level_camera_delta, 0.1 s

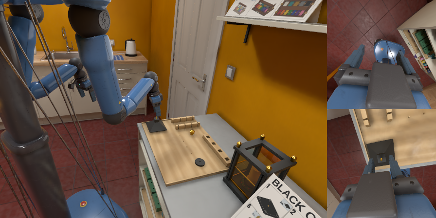R -4 547 952, 20 98 7, 31 0 -95, 44. L -447 513 1037, 10 98 18, 86 0 -51, 94. Base. Camera 671, 3 48 88, 100 -6 0

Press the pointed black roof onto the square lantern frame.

R497504501500500501500 L500500500 B500500500
